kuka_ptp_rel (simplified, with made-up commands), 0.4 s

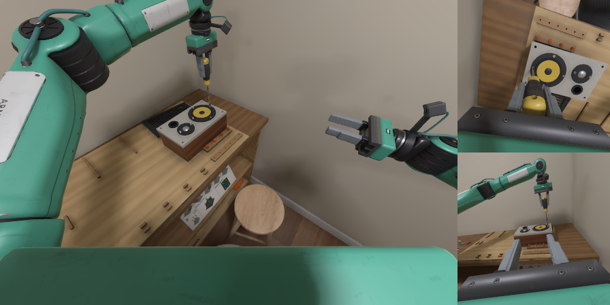R joints 111 101 -117 133 -4 27 86, 448 -283 268, 50 87 0, 87 -50 0, 48. L joints 108 10 -97 49 105 -98 -83, 750 86 279, 0 0 -100, -85 53 0, 33. Torso joints 552. Base. Head 0 50. Camera 131 -2 537, 63 0 -77, 0 -100 0

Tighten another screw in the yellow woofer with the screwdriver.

R: PTP_REL {A1 0.03, A2 -0.01, A3 -0.22, A4 -0.01, A5 0.14, A6 -0.01, A7 -0.31}
L: PTP_REL {A1 -1.42, A2 -0.15, A3 3.06, A4 -0.80, A5 -2.78, A6 -1.42, A7 -45.18}
L: GRIP(0.0)
SET_torso({t1 1.1})
